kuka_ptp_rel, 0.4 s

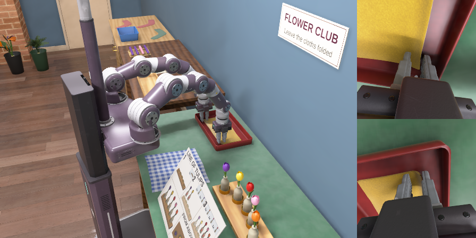R joints -12 62 29 52 0 36 114, 545 -87 31, 1 1 -100, -97 22 -1, 22. L joints -4 75 9 55 -1 37 -99, 592 154 27, 5 0 -100, -97 23 -5, 22. Torso joints 789. Base. Camera -335 -1227 1074, 40 75 -53, 87 -49 -3

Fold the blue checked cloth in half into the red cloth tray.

R: PTP_REL {A1 0.16, A2 -9.09, A3 0.89, A4 5.72, A5 0.01, A6 2.39, A7 -0.67}
L: PTP_REL {A1 -0.26, A2 -8.55, A3 0.46, A4 5.72, A5 -0.25, A6 2.75, A7 0.92}
